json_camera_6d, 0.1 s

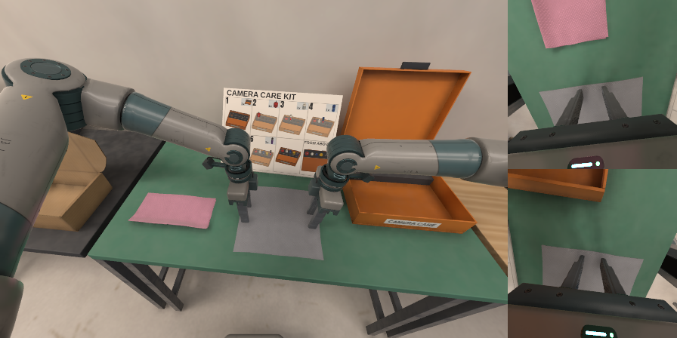R 182 153 632, -8 71 70, -12 69 -72, 39. L -25 136 650, 7 72 69, 11 -69 72, 46. Base. Head 0 44. Camera 562, 0 -72 -69
{"right": {"position": [0.182, 0.153, 0.632], "rotation": [0.990, 0.136, -0.029, -0.116, 0.687, -0.718], "gripper": 0.039}, "left": {"position": [-0.025, 0.136, 0.650], "rotation": [-0.991, -0.026, 0.134, 0.115, -0.689, 0.715], "gripper": 0.046}, "base": [0.000, 0.000, 0.000], "head": [-0.001, 0.760]}

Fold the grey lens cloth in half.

{"right": {"position": [0.182, 0.156, 0.636], "rotation": [0.990, 0.136, -0.029, -0.116, 0.686, -0.718], "gripper": 0.029}, "left": {"position": [-0.025, 0.139, 0.654], "rotation": [-0.991, -0.026, 0.134, 0.115, -0.689, 0.716], "gripper": 0.036}, "base": [0.000, 0.000, 0.000], "head": [-0.003, 0.758]}
